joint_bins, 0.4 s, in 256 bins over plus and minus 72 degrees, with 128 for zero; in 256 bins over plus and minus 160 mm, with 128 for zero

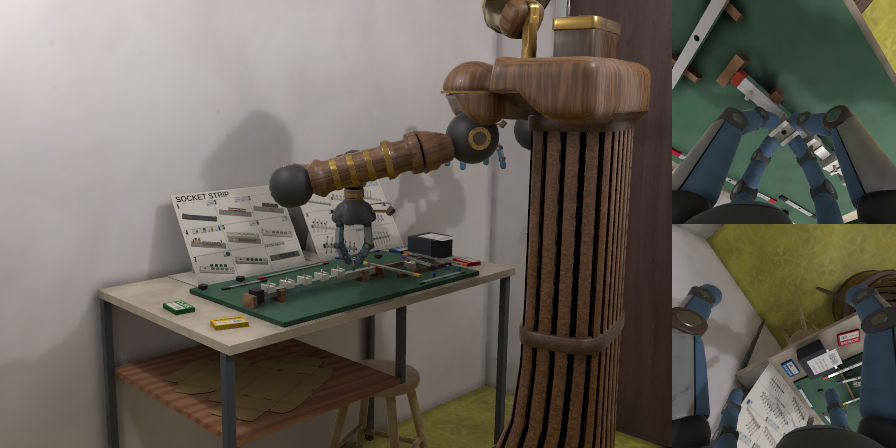R joints 102 116 -94 106 114 -79 -89, 450 -678 318, 0 0 -100, 0 100 0, 195, tips 0 -110 179, 109 0 179, 0 109 179, -109 0 179. L joints 40 76 -95 125 75 -94 71, 516 75 90, 0 0 -100, -97 25 0, 26, tips 0 23 178, 21 1 177, 0 -23 178, -21 0 177. Torso joints 342. Base. Camera -612 1918 573, 53 -83 -17, -84 -54 0

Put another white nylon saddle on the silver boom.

128 128 128 128 128 128 128 255 128 128 128 128 128 128 128 128 128 128 128 128 128 127 126 127 126 129 127 15 128 128 128 128 128 128 128 128 128 128 128 128 128 128 128 128
